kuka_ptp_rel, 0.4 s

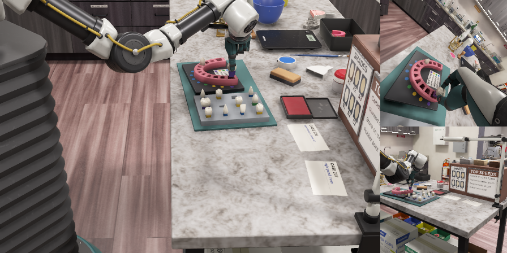R joints 37 29 69 54 -80 -51, 583 -387 87, 9 1 -100, 75 66 7, 8, tips 15 31 124, 16 64 125, 6 44 63, -10 42 56, -22 42 51. Torso joints 456. Base. Camera -489 -1150 706, 64 55 -54, 66 -75 1

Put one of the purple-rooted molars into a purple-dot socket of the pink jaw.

PTP_REL {A1 -0.35, A2 -0.15, A3 -0.63, A4 0.04, A5 0.72, A6 -0.65}
GRIP(0.0)
